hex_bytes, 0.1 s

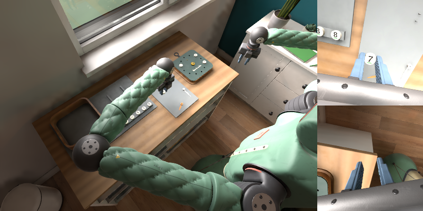R 552 878 805, 0 100 0, 92 0 -40, 30. L 39 876 573, 0 100 -1, 75 1 66, 23. Base. Camera 968, 1 88 48, 100 -1 0

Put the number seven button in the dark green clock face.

800800800800800800B957F596280B800800800FFF800800800
